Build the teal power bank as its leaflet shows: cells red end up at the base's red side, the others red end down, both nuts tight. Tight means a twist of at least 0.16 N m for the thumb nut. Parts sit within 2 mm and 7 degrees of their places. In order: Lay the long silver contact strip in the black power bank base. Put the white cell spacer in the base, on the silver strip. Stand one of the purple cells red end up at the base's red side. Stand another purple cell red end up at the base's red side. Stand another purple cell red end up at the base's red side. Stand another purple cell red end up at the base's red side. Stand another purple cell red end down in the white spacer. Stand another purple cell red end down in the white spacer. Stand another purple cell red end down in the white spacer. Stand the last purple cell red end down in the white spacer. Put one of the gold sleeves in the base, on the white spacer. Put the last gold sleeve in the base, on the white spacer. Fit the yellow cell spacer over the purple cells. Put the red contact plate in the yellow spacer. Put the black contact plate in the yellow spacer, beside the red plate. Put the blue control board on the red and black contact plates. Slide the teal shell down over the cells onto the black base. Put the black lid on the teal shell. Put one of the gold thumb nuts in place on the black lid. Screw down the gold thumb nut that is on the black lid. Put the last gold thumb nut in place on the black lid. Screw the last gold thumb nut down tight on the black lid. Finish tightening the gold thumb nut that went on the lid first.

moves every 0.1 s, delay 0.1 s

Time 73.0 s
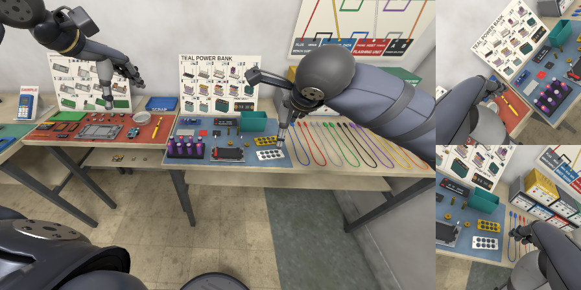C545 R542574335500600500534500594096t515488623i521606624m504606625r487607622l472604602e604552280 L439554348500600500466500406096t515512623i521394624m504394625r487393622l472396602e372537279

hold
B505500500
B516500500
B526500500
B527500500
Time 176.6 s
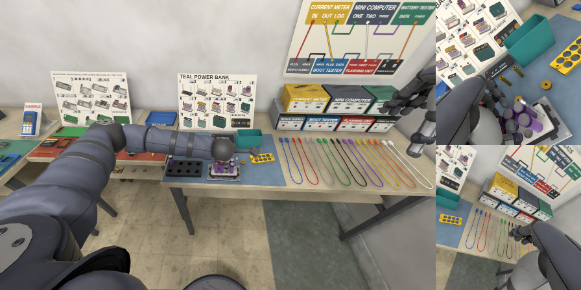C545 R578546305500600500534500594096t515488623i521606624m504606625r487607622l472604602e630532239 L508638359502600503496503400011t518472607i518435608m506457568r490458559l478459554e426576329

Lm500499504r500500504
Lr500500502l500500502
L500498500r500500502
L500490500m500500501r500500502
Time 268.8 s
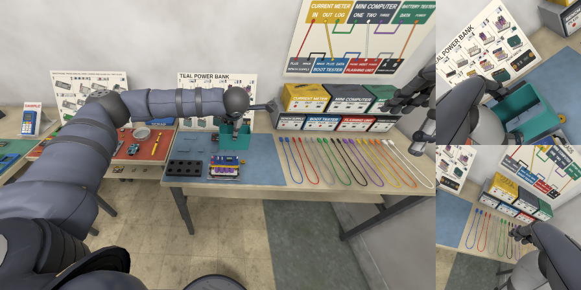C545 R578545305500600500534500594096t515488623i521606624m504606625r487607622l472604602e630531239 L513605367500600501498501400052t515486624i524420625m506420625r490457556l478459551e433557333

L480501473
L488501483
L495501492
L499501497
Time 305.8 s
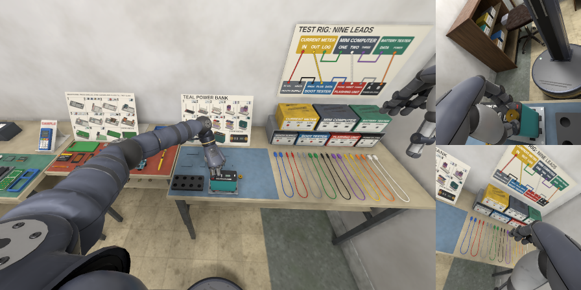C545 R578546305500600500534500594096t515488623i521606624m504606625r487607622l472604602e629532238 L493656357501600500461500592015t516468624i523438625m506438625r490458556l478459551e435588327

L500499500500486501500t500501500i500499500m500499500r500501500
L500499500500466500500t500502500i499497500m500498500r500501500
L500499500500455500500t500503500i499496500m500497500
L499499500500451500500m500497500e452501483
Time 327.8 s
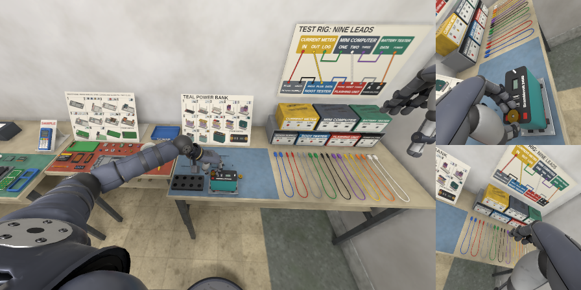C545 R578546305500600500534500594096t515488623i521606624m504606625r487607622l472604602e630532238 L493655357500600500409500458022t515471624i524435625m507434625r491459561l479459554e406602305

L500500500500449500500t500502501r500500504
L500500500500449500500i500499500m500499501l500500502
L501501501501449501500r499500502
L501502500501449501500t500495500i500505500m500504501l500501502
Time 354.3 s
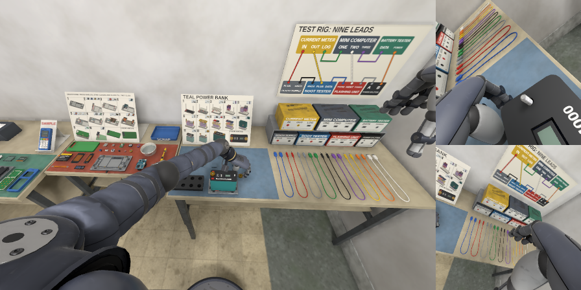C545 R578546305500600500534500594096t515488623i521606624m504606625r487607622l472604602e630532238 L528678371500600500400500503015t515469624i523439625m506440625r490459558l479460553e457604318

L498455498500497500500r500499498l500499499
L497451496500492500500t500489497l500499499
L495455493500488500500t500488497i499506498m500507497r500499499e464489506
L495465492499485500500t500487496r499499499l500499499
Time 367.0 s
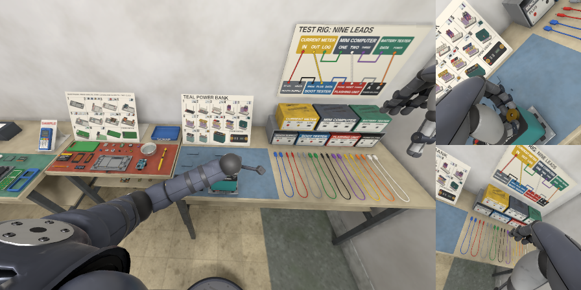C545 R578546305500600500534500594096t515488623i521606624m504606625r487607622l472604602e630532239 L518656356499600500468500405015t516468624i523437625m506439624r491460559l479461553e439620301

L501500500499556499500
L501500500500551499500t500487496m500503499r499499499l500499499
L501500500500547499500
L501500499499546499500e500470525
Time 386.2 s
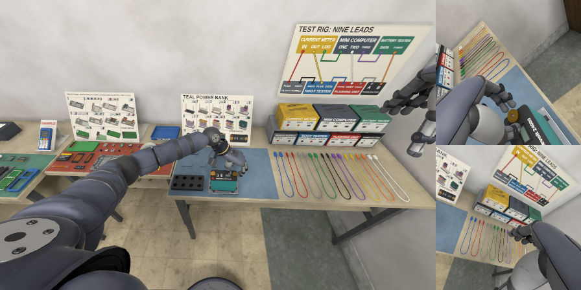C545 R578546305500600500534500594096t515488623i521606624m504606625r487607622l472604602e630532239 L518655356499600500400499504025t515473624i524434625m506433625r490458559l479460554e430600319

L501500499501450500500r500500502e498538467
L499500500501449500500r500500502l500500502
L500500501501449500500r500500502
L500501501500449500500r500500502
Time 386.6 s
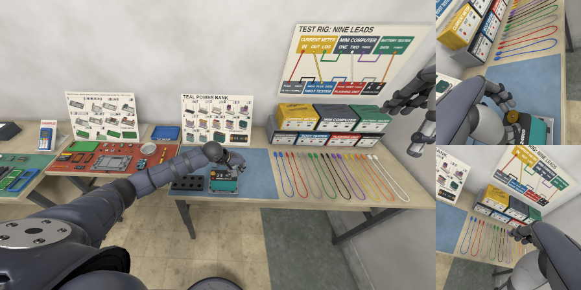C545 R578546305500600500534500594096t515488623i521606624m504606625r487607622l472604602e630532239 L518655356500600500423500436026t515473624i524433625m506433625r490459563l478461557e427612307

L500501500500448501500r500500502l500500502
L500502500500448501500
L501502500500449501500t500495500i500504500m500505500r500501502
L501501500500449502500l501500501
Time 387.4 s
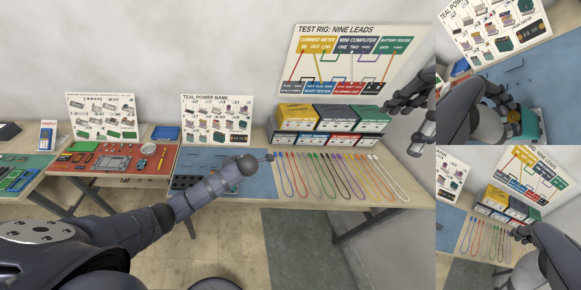C545 R578546305500600500534500594096t515488623i521606624m504606625r487607622l472604602e629532239 L518655356501600501534500406018t514470624i523437625m506438625r490460566l479461560e456625294

Lt502486496i499505498m500506498
L500500500500500501500r500500497l501500497
L500501500500502501500t501488497r500500497l501499497
L500501501500521501500t501495499i501500500m500502499e477498505
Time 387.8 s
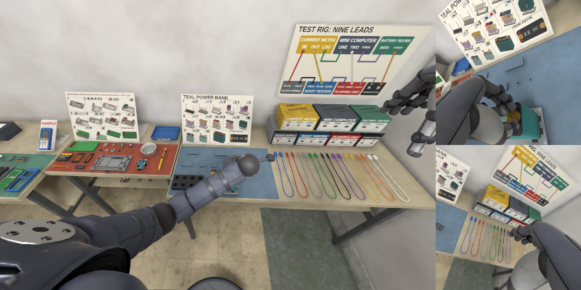C545 R578546305500600500534500594096t515488623i521606624m504606625r487607622l472604602e630532239 L518655356500600500533500406014t515468624i523439624m506439625r490460563l479461556e457625294

L499501501500542500500m500503499r500499498
L499502501499554500500l500500499
L499502500499557500500t499495499m500502500e447484517
L500502500499557500500m500501500
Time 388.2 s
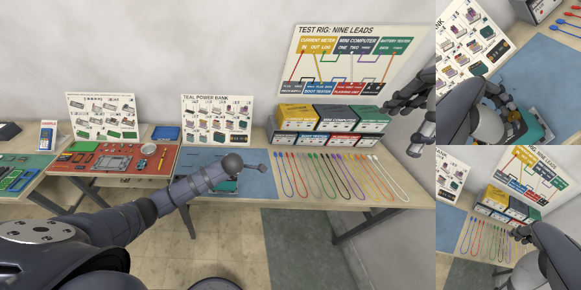C545 R578546305500600500534500594096t515488623i521606624m504606625r487607622l472604602e630532239 L519655356499600500474500403014t516468624i524439624m506440624r490459560l479460554e443623298

L500502500499557499500t498494498i499501500
L500502500499555499500i499502500l500500501
L500502500500552499500m500502499
L500502499500550499500e497470527
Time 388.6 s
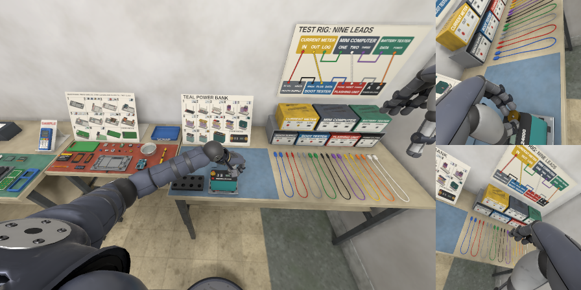C545 R578546305500600500534500594096t515488623i521606624m504606625r487607622l472604602e630532239 L518655356499600500412499452013t515467624i523438625m506440625r490459560l479460555e427612307

L500502499499549499500e506467530
L499502500499550500500
L499502500499552500500
L500502499499554500500t499497499i500503499
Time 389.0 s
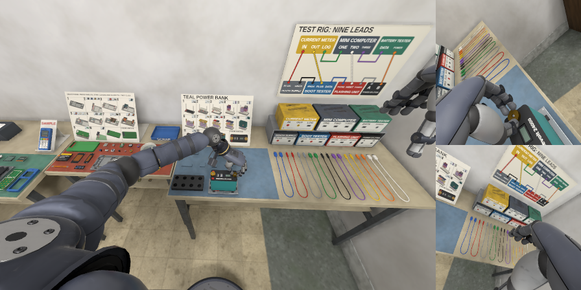C545 R578546305500600500534500594096t515488623i521606624m504606625r487607622l472604602e630532239 L518655356499600501403499523013t515466623i523438625m506440624r490459560l478460555e430600318

L500502499499556500500
L500502499499554500500
L499501499499545500500
L499501499499530501500t500498500i500501500m500501500
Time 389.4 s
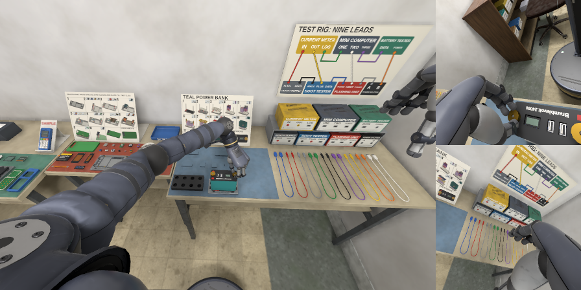C545 R578546305500600500534500594096t515488623i521606624m504606625r487607622l472604602e630532239 L518655356501600501446500584013t515467623i524438624m506440624r490459560l478460555e451594324

L499501499500506501500t500499500
L499501500500484500500t500501500i500499500m500499500e480505500
L498501500500465500500t500502500i500497500m500497500
L499500500500454500500t500503500m500496500
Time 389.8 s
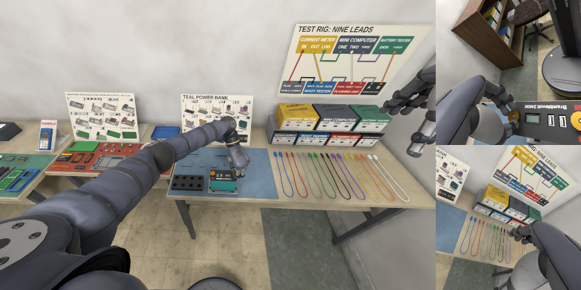C545 R578546305500600500534500594096t515488623i521606624m504606625r487607622l472604602e629532239 L518655356500600501446499584014t514468623i524438625m506439624r490459560l478460555e455592325

L499500499500450499500
L500499499500449499500
L500499499500450499500e457508486
L501499499500451499500e467512483
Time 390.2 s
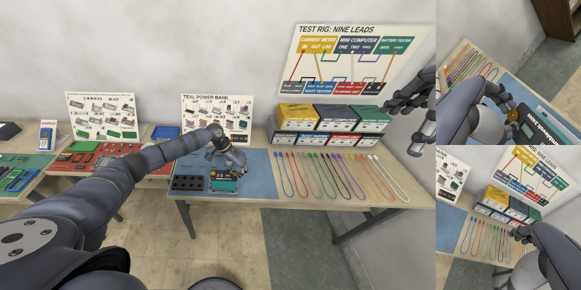C545 R578546305500600500534500594096t515488623i521606624m504606625r487607622l472604602e630532238 L518655356499600501404499527020t514470623i524435625m506436625r490459560l478460555e435599320

L502500498500451499500m500498500r500500501l500500501e482529472
L501500498500450499500t501502500i500499500r500500502l500500502e495539465
L500500500500449499500t501503501i500498501m500498501r500501504
L500499500501449500500m500498501r500501504l500500502e513529473
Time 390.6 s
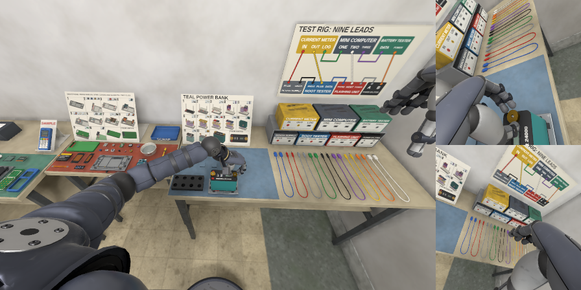C545 R578546305500600500534500594096t515488623i521606624m504606625r487607622l472604602e630532239 L518655356500600499415499448023t515472624i524434625m506434625r490459562l478460557e427612307

L501499500501449500500l500500502
L501500500501449500500r500500502
L500501500500449500500
L500502500500449501500t500495500i500506500m500505500l501501501
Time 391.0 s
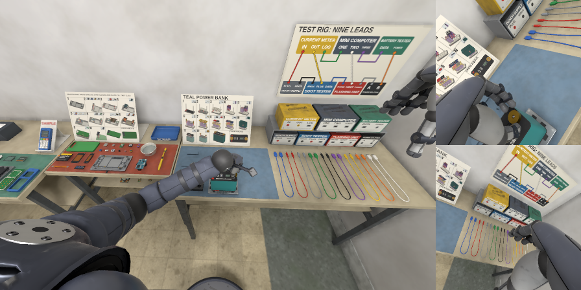C545 R578546305500600500534500594096t515488623i521606624m504606625r487607622l472604602e630532239 L518655356501600500463500407026t515473624i524433626m506433625r490460565l478460558e435621300

L500502499500449501500e551509488
L501501499500454501500t500495500m500506500
L501500499500472501500t501497499i499501499m500500499
L500500499500489502500t501493498i499502499m500501499r500500498l500500499
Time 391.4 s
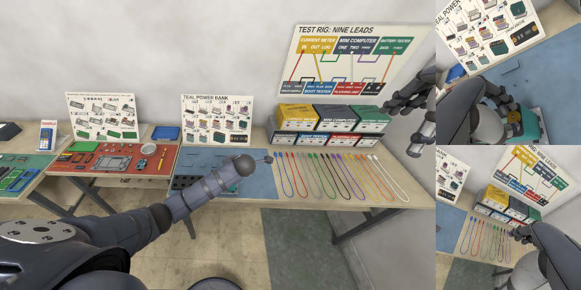C545 R578546305500600500534500594096t515488623i521606624m504606625r487607622l472604602e630532239 L518655356501600500530500405017t514470625i524438626m506438626r490460566l479461559e454625294

Lt501489496i499505498m500504497r500500497l500500497
Lt501493498i500504499m500503499
L499500500500506500500t500496499m500501500r500500497
L500501501500526500500t500496499i499504499r500500497l501499498
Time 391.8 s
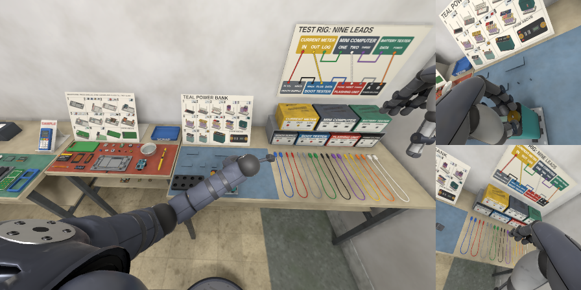C545 R578546305500600500534500594096t515488623i521606624m504606625r487607622l472604602e630532239 L518655356500600500533500406014t515468623i524439625m506439624r491460563l479461557e458625294

L500501501500546500500m500501500l501499498e453496510
L499501500499555500500t500495499r499499498l500499498
L499501500499557500500i500502500
L499502500500557500500
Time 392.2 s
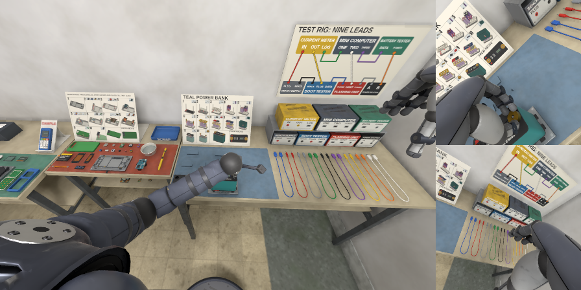C545 R578546305500600500534500594096t515488623i521606624m504606625r487607622l472604602e630532239 L518655356499600500470500405013t515468624i523440625m506439624r490460560l479460554e442623297

L499502500500556499500r500499500
L499501500499553499500t499495499
L499502500499551499500i499503499l500500501
L500502500499550499500
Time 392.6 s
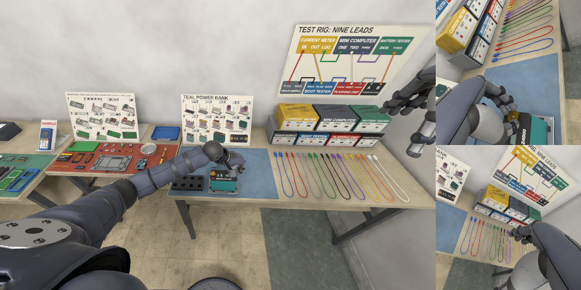C545 R578546305500600500534500594096t515488623i521606624m504606625r487607622l472604602e630532239 L518655356499600501411499455013t515467624i524440625m506439624r490459560l478460554e427613307

L500502500499550500500e513478524
L500502500499551500500
L500502501499554500500
L500502500499556500500
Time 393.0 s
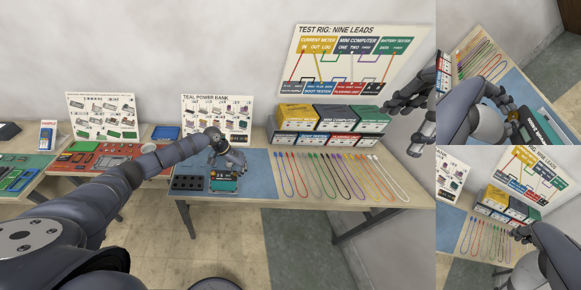C545 R578546305500600500534500594096t515488623i521606624m504606625r487607622l472604602e630532239 L518655356499600501404499527013t515467624i523440625m506439624r490459560l478460555e432604317

L500502500499557500500
L500501500499552500500e556475515
L500501500499542500500t498496499m500502499
L500501500500523500500t499498500i500502500m500501500
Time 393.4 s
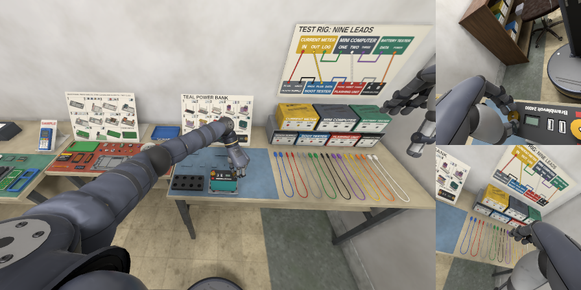C545 R578546305500600500534500594096t515488623i521606624m504606625r487607622l472604602e630532239 L518655356500600500450500586013t515467624i523440625m506439624r490459560l478460555e453595324

L500501499500499500500t500501500i500501500m500500501
L499501500500477501500t500501500i500498500m500498500
L499501500500460501500t500503500i500497500m500496500
L500500500500451500500t500504500i500495500m500495500e446518489
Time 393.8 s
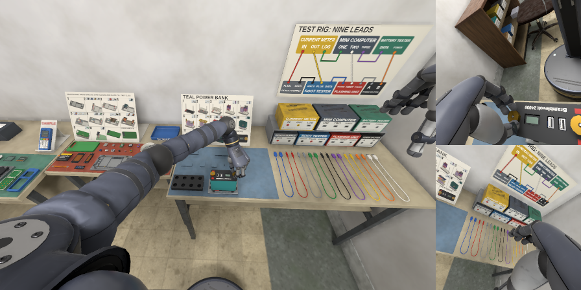C545 R578546305500600500534500594096t515488623i521606624m504606625r487607622l472604602e630532239 L518655356499600500441499581015t515468624i524439626m506438625r490459560l478460555e455594324

L500499500500448499500
L500500499500448499500m500499500
L501501498500449499500t500501500i500498500m500499500r500500502l500500502
L501501498500450499500t500501500r500501503l501501502e474520477
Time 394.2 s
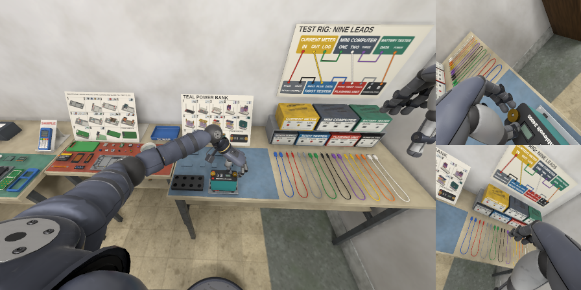C545 R578546305500600500534500594096t515488623i521606624m504606625r487607622l472604602e630532238 L518655356499600500402499519023t515472624i524434626m506434625r490459560l478460555e434601319

L501500499500450499500r500502503l501501503e488530470
L501500500501458499500t500501500r500501503l501501503
L501499500501476499500l500500502
L500500501r500500502
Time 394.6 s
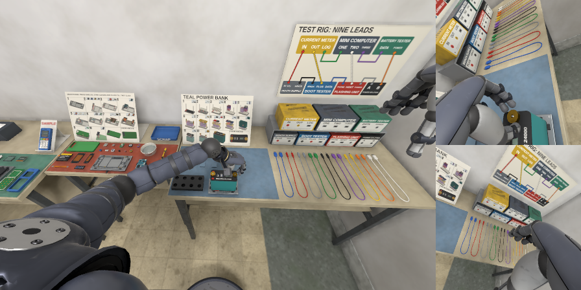C545 R578546305500600500534500594096t515488623i521606624m504606625r487607622l472604602e630532239 L518655356500600500410500456025t515473624i524433626m506433625r490460564l479461559e427611309

Ll500500501
Lr500500501
hold
L500500499
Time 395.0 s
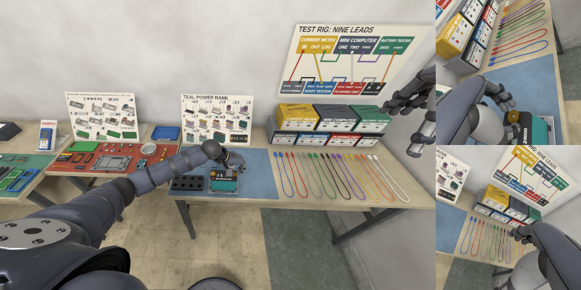C545 R578546305500600500534500594096t515488623i521606624m504606625r487607622l472604602e630532238 L518655356500600500411500454025t515473624i524433626m506433625r490460566l479461560e426612307

L500501498
hold
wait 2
L499501500
L498502500t500497501i500505500m500503501
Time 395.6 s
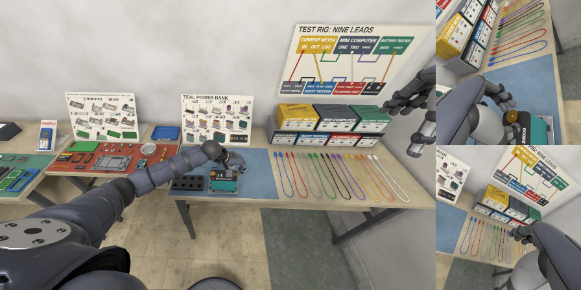C545 R578546305500600500534500594096t515488623i521606624m504606625r487607622l472604602e630532238 L518656356500600500411500454025t515473624i524433626m506433625r490460566l479461560e426612307

L499502500i500506500m500504501
Lt500496500i500506500m500505500
Lt500494500i500501500m500506500
Lt500494499m500501499
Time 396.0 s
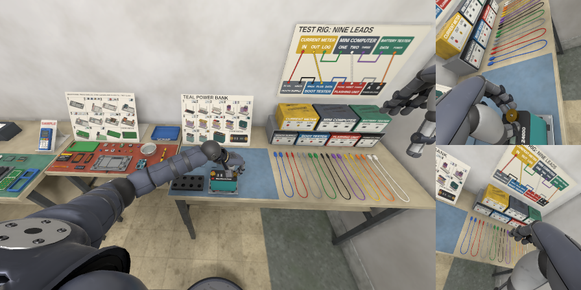C545 R578546305500600500534500594096t515488623i521606624m504606625r487607622l472604602e630532239 L518656356500600500411501454019t515470625i524437626m506436626r490460566l479461560e426612307

Lt500493498i499506498m500504498
Lt502481493i498513496m500510495r500499498l500500498
Lt503474489i497517494m499514494r500500497l501500497
L500500500500501500500
L499500500501507499500t502474489i497516494m499513494r500500497l501499497
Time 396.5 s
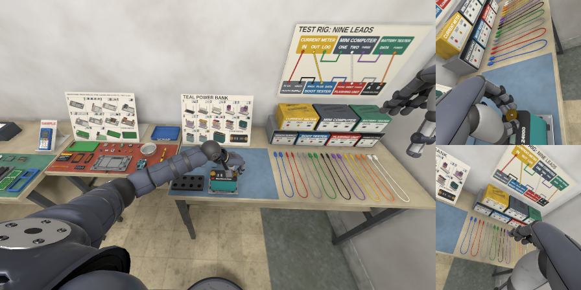C545 R578546305500600500534500594096t515488623i521606624m504606625r487607622l472604602e630532238 L518656356500600500411500454013t515467624i524439626m505439625r490460563l479461557e426612307

L498500500501514497500t502473489i497517494m500513494r500500497
L498500500501517496500l500500498
L498501501501518495500t503470486i497519493m500515493r500500497l500500498
L499501501501518495500t503467484i497521491m500517492l500500498
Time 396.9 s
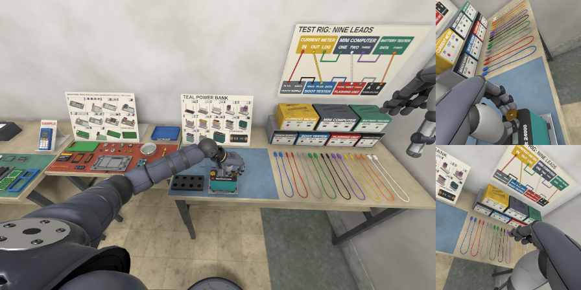C545 R578546305500600500534500594096t515488623i521606624m504606625r487607622l472604602e630532239 L518656356505600501404505472013t516466624i523438626m506439625r490460561l479460555e425610308

L499501501501518495500t502466484i497522491r500499497l500499498
L500501501501518497500t500467484l500499498
L500501500500518499500l500499498
L500502500500518500500t499468484m498517491r499499499
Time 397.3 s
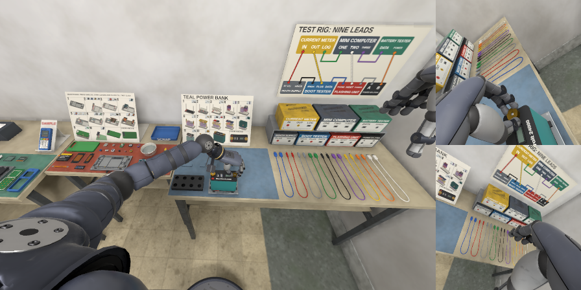C545 R578546305500600500534500594096t515488623i521606624m504606625r487607622l472604602e630532239 L517656356510599500401510501011t519465624i527439626m507439625r490459557l478459552e426608311

L500501500500518500500
L500501500500518500500
L501501501500518499500t499469485m501515492r500499499l500499499
L501500501500518499500
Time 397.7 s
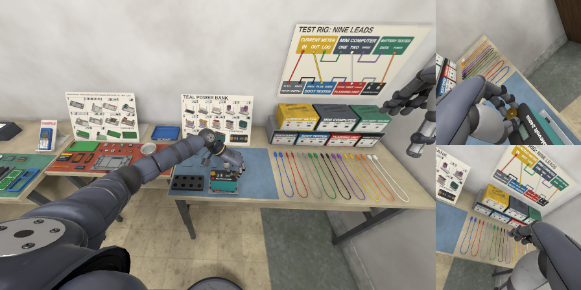C545 R578546305500600500534500594096t515488623i521606624m504606625r487607622l472604602e630532239 L518657356510599497404510527010t518465623i527439626m504441625r490458557l478459551e433606315

L501500501500518500500t498469485i493523490r500499499
L501501500500518500500
L501501500500517500500
L501500500500511500500
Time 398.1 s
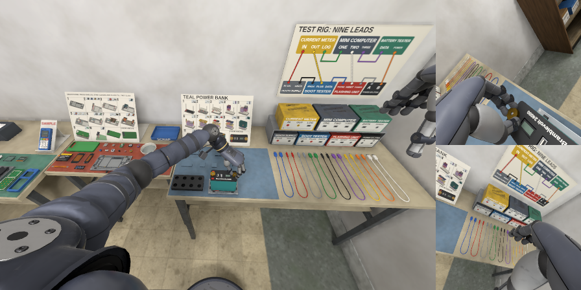C545 R578546305500600500534500594096t515488623i521606624m504606625r487607622l472604602e630532239 L518656357509599495414510550011t520465623i525437626m506441625r490457556l478458551e440603319

Lt497476490i496519493m500511494
L501500499503501504500t498491497i499507498m500503498
L501499498506501508500t499501500i500499500m500499500
L501499498504500507500t499502500i500498500m500497500
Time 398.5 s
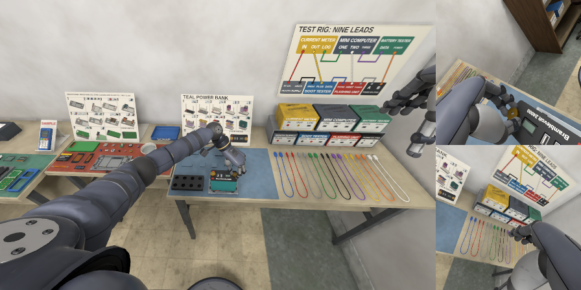C545 R578546305500600500534500594096t515488623i521606624m504606625r487607622l472604602e630532238 L518656357504600498416505553012t520466624i526437626m506441625r490457556l478458551e442602319

Lt499502500i499497500m500496501
Lt499503499i500496499m500495500
Lt497506500i499495499m501493500r500500503l500502503
Lt496506500i499497499m501495500r500501504l500501503
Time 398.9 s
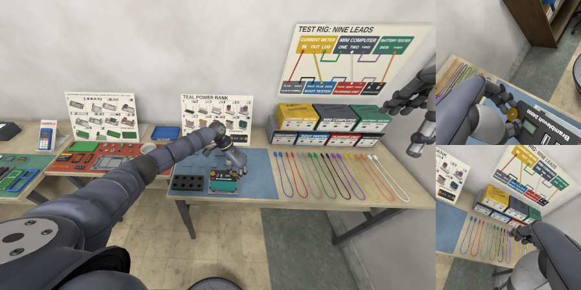C545 R578546305500600500534500594096t515488623i521606624m504606625r487607622l472604602e630532238 L518656356500600500415500553020t519469623i525433626m506436625r490457556l478458551e442601320

L500499500t496503501i499500500m501498500r500502507l501502506
L500498499r500501504l501501503
L500497499r500500504l501502504
L500498499r500500502l501501503
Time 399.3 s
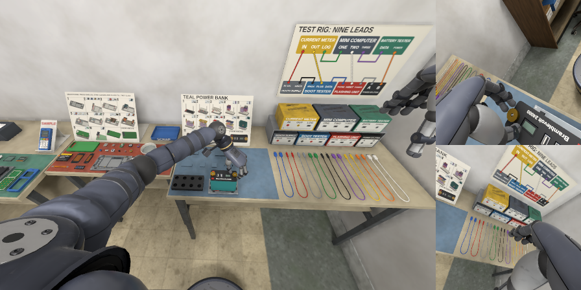C545 R578546305500600500534500594096t515488623i521606624m504606625r487607622l472604602e630532239 L518656356500600500415500553027t515474624i524432626m507433625r490459562l478460556e442601320

Lr500500502
L500499500r500500502
Ll500500501
Lr500501501
Lr500501501
L500500500500497500500
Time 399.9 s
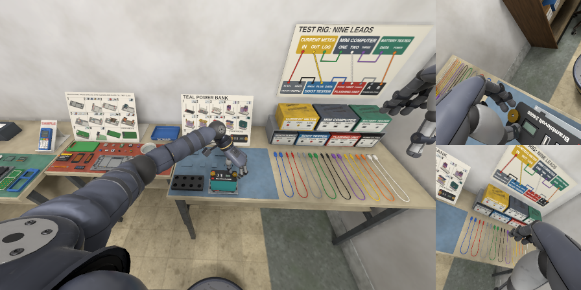C545 R578546305500600500534500594096t515488623i521606624m504606625r487607622l472604602e630532239 L518655356500600500415500553026t515474624i524432626m507433625r490459566l479461559e442601320

L500500500500490500500
L499501500500484500500
L499500500501482500500
L499500499500482500500
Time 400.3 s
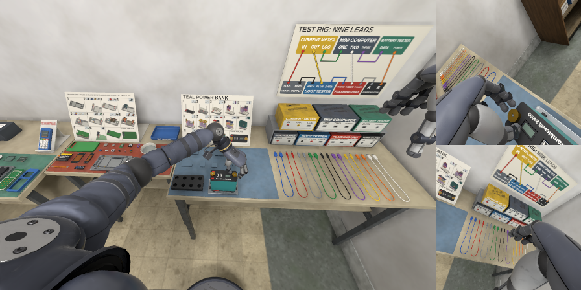C545 R578546305500600500534500594096t515488623i521606624m504606625r487607622l472604602e630532238 L518656356500600500408500539026t515474624i524432626m507433625r490460566l479461559e438602319

L500500500500482500500
L500500500500483499500
L500500500500483499500
L500500499500482500500e487502495
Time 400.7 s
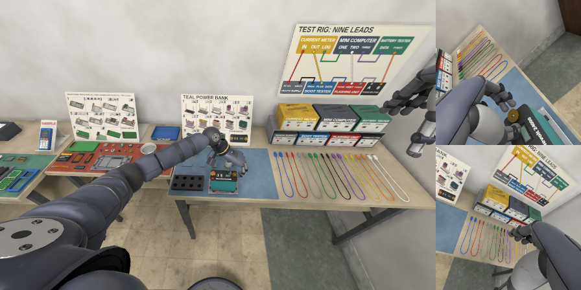C545 R578546305500600500534500594096t515488623i521606624m504606625r487607622l472604602e630532238 L518655356500600500401500514026t515474624i524432626m507433625r490460566l479461559e432605316

L500500499501482500500
L499500500501483500500
L499500500500483500500
L500500500500482500500
